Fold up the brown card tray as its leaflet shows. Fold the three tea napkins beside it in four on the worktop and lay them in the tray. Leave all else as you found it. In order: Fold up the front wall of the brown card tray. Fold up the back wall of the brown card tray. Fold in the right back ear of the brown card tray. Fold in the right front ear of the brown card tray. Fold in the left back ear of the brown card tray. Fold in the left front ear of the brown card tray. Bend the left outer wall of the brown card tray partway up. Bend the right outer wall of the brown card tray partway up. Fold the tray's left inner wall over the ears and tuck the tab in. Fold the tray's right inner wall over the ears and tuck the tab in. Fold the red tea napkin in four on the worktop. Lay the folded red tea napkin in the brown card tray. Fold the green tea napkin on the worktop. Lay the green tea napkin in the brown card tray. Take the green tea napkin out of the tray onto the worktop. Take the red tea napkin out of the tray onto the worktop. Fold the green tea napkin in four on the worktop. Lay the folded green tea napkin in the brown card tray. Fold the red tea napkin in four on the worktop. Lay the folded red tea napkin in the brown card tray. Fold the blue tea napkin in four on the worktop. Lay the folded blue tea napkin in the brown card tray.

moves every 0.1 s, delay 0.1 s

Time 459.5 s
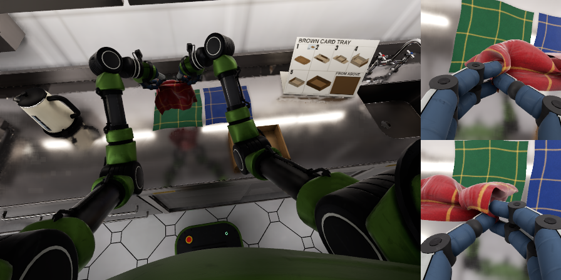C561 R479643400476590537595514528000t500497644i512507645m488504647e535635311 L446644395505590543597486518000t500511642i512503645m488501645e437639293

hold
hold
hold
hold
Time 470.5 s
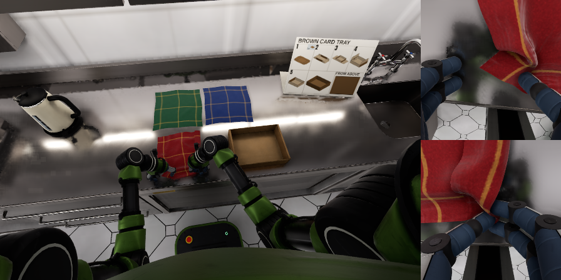C561 R489714328500600500597500525000t500496644i512507645m488504646e552657259 L447716322500600501598500518060t500539646i512461647m488461647e446657234

L500501499i500501500m500501500
hold
R501500499t500522486i500484492m500482490
R503500500t500505495i500497497m500498496 Li500501500
R505501500t500485501i500511501m500514500
R506501500t500480502i500516502m500517501
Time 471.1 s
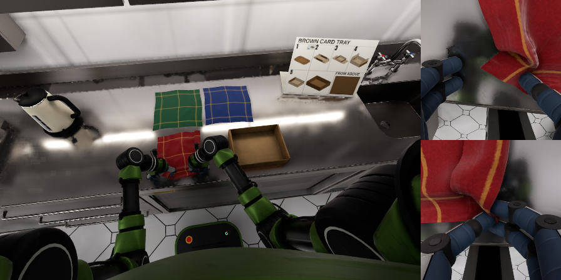C561 R489714328500600500597500525000t500496644i512507645m488504646e552657259 L447716322500600500598500518061t500540645i512462647m488462647e446657234

R506501500t500478502i500516502m500519501 Lt500499501i500502500
R507501500t500489501i500508501m500510501
R508501500t500497500m500504500 L500502499
R510501500t500501500 L500502499i500499500
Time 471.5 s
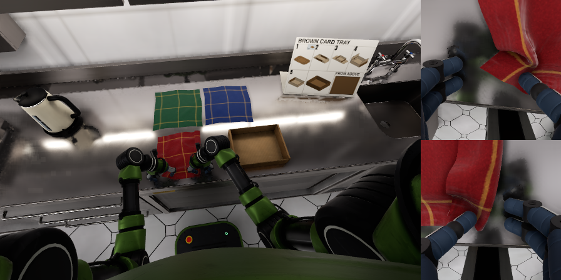C561 R491715329500600500597500525031t500475645i512523647m488523647e552657259 L447716322500600500598500518059t500539646i512463647m488462647e446657234

R511501501 L500501499i500499500
R513501501
R514500502
R515500502 Lm500499500
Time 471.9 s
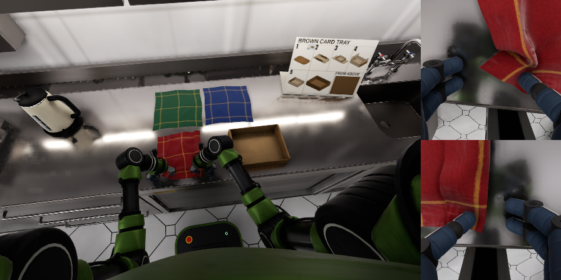C561 R494715329500600500597500525031t500475645i512523647m488523647e553657258 L447716322500600501598500518059t500539646i512463647m488462647e446657234

R516499502
R517499501
R517499501
R518500501 Lt500500499
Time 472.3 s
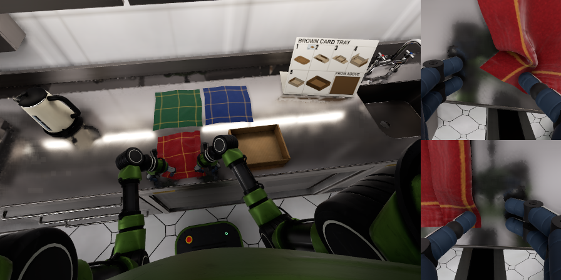C561 R499715330499600500597500525031t500475646i512523647m488523647e554657256 L447716322500600500598500518060t500539646i512462647m488462647e446657234

R518500502t500502500
R517499502t500501500
R516497502
R514495501 L500501499i500499500
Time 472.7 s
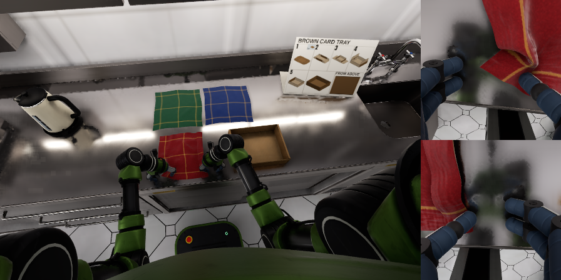C561 R505715331499600500597500525030t500476646i512523647m488523647e555657255 L447716322500600500598500518060t500539645i512463647m488462646e446657234

R512491502
R509486503
R504478504
R498470505 L500502499i500498500
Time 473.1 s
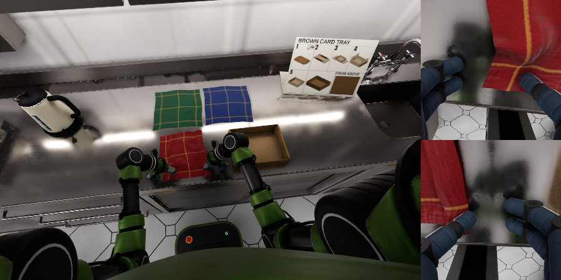C561 R509713331499600500597500525030t500476646i512523647m488523647e555657254 L447716322500600500598500518060t500540645i512463646m488462646e446657234

R490464505
R483461506 L500501499t500499501m500500501
R480464505
R480469505
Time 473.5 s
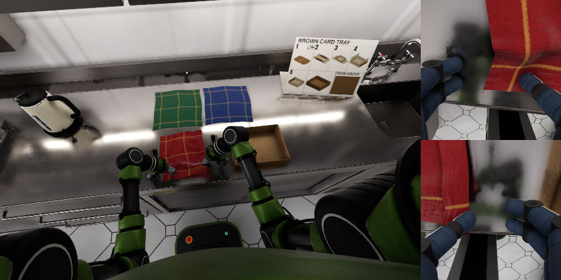C561 R507703333500600500597500525031t500476646i512523647m488523647e554657257 L447716322499600500598501518061t500540645i512462646m488462646e446657234

R484478503 Lt500499500i500500501
Li500501500
hold
R499498499 Lt500499500
